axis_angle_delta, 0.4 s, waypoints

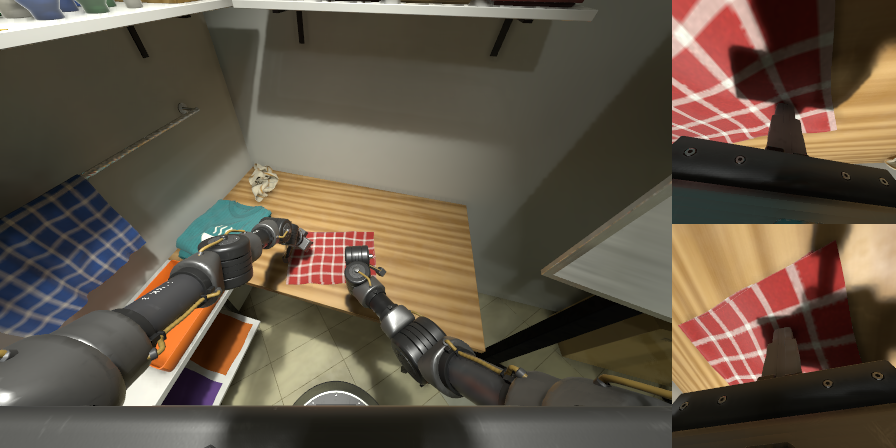R 591 -96 17, 37 -14 -92, -89 24 -39, 0. L 708 134 18, 46 -17 -87, 55 83 13, 0. Base. Head 0 49. Camera 128 0 807, 66 0 -75, 0 -100 0

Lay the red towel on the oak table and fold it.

right position: 2.1 -3.6 -0.1; rotation: 0.00 0.00 1.00 21.3
left position: -7.0 -0.8 -0.1; rotation: 0.00 0.02 1.00 21.2
base: 0.0 0.0 0.0
